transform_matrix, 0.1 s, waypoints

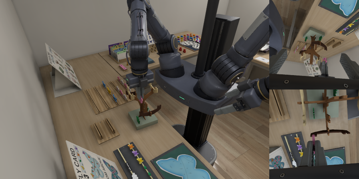R 447 35 243, -1 -1 -100, -98 21 1, 4. L 283 329 313, 18 -66 -73, 97 26 0, 110. Base. Camera 816 547 731, -45 -68 -58, -82 57 -4
right matrix: -0.207 -0.978 -0.010 0.447 -0.978 0.207 -0.007 0.035 0.009 0.008 -1.000 0.243; gripper: 0.004
left matrix: -0.192 0.965 0.177 0.283 0.704 0.261 -0.660 0.329 -0.683 -0.003 -0.730 0.313; gripper: 0.110
base: 0.000 0.000 0.000

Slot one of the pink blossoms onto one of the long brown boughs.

right matrix: -0.215 -0.977 -0.002 0.453 -0.977 0.215 -0.008 0.046 0.008 0.001 -1.000 0.205; gripper: 0.000
left matrix: -0.193 0.964 0.182 0.283 0.706 0.265 -0.657 0.328 -0.682 0.002 -0.731 0.313
